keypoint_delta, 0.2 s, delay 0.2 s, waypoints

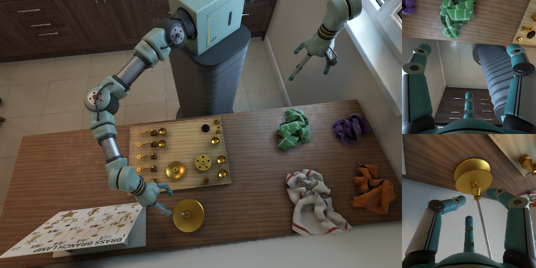R -168 848 49, 47 83 -31, 88 -40 25, 54, tips 0 -15 147, 39 23 147, -39 23 147. L 401 614 552, 0 100 0, -75 0 -66, 142, tips 0 82 147, 71 -41 147, -71 -41 147. Base. Camera 1010, -2 92 39, 100 2 0

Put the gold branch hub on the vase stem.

R501500500482508495517492505t500481506i510505502m490505502 L500499500500500500500501500 B500500500
